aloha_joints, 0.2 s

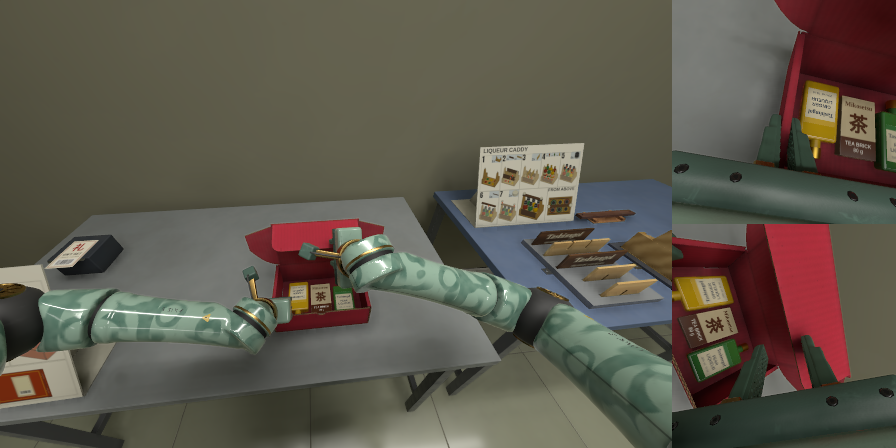R joints 57 25 -66 121 49 -106 14, 510 -39 209, 73 20 -65, 67 -1 75, 40. L joints 77 34 -109 117 46 -92 130, 474 122 70, 64 1 -77, 0 -100 0, 9. Torso joints 337. Base. Camera 151 -8 602, 76 -7 -65, -9 -100 0
[1.339, 0.585, -1.902, 2.034, 0.809, -1.608, 2.262, 0.08, 0.993, 0.435, -1.148, 2.109, 0.860, -1.854, 0.239, 0.36, 0.337, 0.000, 0.000, 0.000]

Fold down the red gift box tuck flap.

[1.340, 0.584, -1.902, 2.034, 0.814, -1.613, 2.262, 0.06, 0.982, 0.467, -1.099, 2.232, 1.005, -2.026, 0.333, 0.36, 0.336, 0.000, 0.000, 0.000]
